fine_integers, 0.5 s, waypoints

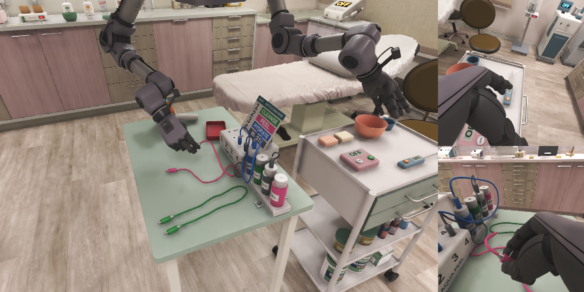R 289 -281 106, 14 57 -81, 95 -31 -5, 8, tips 14 34 124, 21 57 125, 5 57 125, -12 42 56, -28 40 52. L 695 177 262, 70 -7 -71, 15 -96 25, 96, tips 15 12 123, 26 -105 124, 5 -106 125, -16 -106 122, -40 -102 103. Base. Camera 947 -662 623, -67 49 -57, 59 81 0
28899,-28109,10642,-21640,-15495,-6577,771,1368,3445,12383,2131,5696,12530,500,5737,12488,-1170,4206,5597,-2766,3983,5171,69457,17713,26222,27317,3548,11073,9600,1502,1197,12309,2592,-10542,12444,500,-10619,12530,-1612,-10640,12166,-3973,-10205,10317,0,0,0

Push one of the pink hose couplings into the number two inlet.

28779,-18109,12642,-17102,-13267,-10641,0,2068,7045,10583,1937,3754,11711,500,4106,11571,-1157,4210,5589,-2743,3990,5164,69447,17753,26140,27315,3545,11080,9600,1500,1195,12310,2592,-10540,12445,500,-10616,12531,-1612,-10641,12165,-3973,-10204,10318,11,21,0
